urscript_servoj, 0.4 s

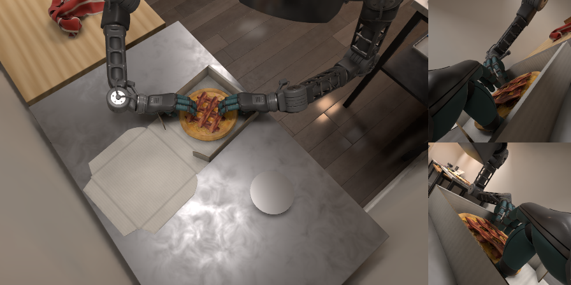R joints 37 61 -58 88 -38 81 75, 403 -232 865, -19 56 -81, -26 76 59, 77, tips 15 -1 124, 21 91 125, 4 92 125, -12 92 122. L joints -10 15 -32 122 56 -47 -47, 348 -76 862, 19 -56 -80, -28 76 -59, 71, tips 16 -5 125, 21 -92 126, 4 -92 125, -12 -92 122. Torso joints 334. Base. Camera 855 22 1782, -37 -12 -92, -31 95 0
servoj([0.6516, 1.0639, -1.0169, 1.5274, -0.6638, 1.4160, 1.3048]) # right
rq_move(51) # right
set_thumb([0.015, -0.001, 0.124]) # right
set_index([0.021, 0.091, 0.125]) # right
set_middle([0.004, 0.092, 0.125]) # right
set_ring([-0.012, 0.092, 0.122]) # right
servoj([-0.1663, 0.2684, -0.5499, 2.1345, 0.9760, -0.8200, -0.8279]) # left
rq_move(66) # left
set_thumb([0.016, -0.005, 0.125]) # left
set_index([0.021, -0.092, 0.126]) # left
set_middle([0.004, -0.092, 0.125]) # left
set_ring([-0.012, -0.092, 0.122]) # left
set_torso([0.334])
set_base([0.000, 0.000, 0.0000])

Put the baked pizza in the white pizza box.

servoj([0.6526, 1.0669, -1.0154, 1.5237, -0.6612, 1.4224, 1.3038]) # right
rq_move(44) # right
set_thumb([0.015, -0.002, 0.124]) # right
servoj([-0.1740, 0.2787, -0.5451, 2.1409, 0.9800, -0.8213, -0.8292]) # left
rq_move(23) # left
set_thumb([0.014, 0.011, 0.122]) # left
set_middle([0.004, -0.091, 0.125]) # left
set_base([0.000, 0.000, 0.0002])
